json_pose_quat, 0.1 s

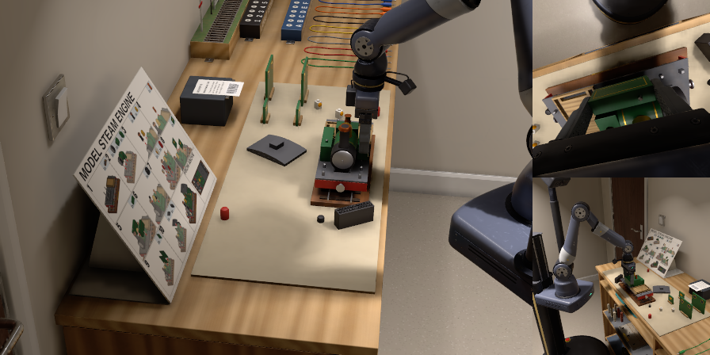R 408 192 957, 0 0 -100, -75 66 0, 85. Base. Camera -872 1251 1904, 71 -45 -54, -53 -85 0
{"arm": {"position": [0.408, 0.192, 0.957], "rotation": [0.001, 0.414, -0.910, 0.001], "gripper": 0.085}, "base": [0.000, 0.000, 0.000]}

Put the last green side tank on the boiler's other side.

{"arm": {"position": [0.408, 0.192, 0.953], "gripper": 0.076}}
